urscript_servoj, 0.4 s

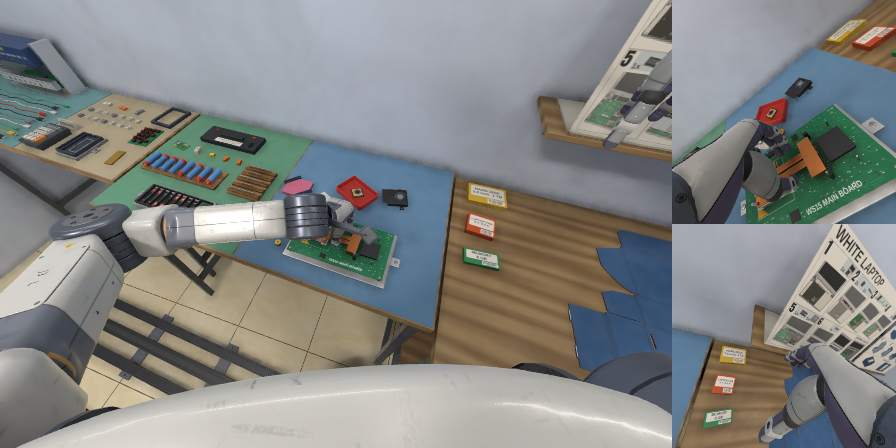R joints 136 82 -100 120 -106 114 -103, 410 -450 366, 0 0 -100, 62 -79 0, 96, tips 15 -12 123, 21 106 124, 4 106 125, -13 107 122, -28 104 102. L joints 66 23 -87 117 32 -76 69, 460 -50 59, 2 -5 -100, -89 45 -4, 34, tips 15 -22 124, 24 -71 125, 6 -71 125, -10 -41 65, -21 -40 58. Torso joints 683. Base. Head -5 54. Camera 123 -6 565, 59 -5 -81, -9 -100 0
servoj([2.3707, 1.4338, -1.7398, 2.1016, -1.8483, 1.9980, -1.7934]) # right
rq_move(0) # right
set_thumb([0.015, -0.012, 0.123]) # right
set_index([0.021, 0.106, 0.124]) # right
set_middle([0.004, 0.106, 0.125]) # right
set_ring([-0.013, 0.107, 0.122]) # right
set_little([-0.028, 0.104, 0.102]) # right
servoj([1.1529, 0.4039, -1.5152, 2.0363, 0.5626, -1.3342, 1.2005]) # left
rq_move(165) # left
set_thumb([0.015, -0.022, 0.124]) # left
set_index([0.024, -0.071, 0.125]) # left
set_middle([0.006, -0.071, 0.125]) # left
set_ring([-0.010, -0.041, 0.065]) # left
set_little([-0.021, -0.040, 0.058]) # left
set_torso([0.683])
set_base([0.000, 0.000, 0.0000])
set_head([-0.0885, 0.9408])

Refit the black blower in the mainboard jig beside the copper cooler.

servoj([2.3728, 1.4310, -1.7379, 2.0986, -1.8463, 2.0008, -1.7947]) # right
servoj([1.1994, 0.4038, -1.5013, 2.0566, 0.6140, -1.3591, 1.2057]) # left
set_middle([0.006, -0.072, 0.125]) # left
set_ring([-0.010, -0.041, 0.066]) # left
set_little([-0.021, -0.040, 0.060]) # left
set_torso([0.682])
set_base([0.000, 0.000, -0.0002])
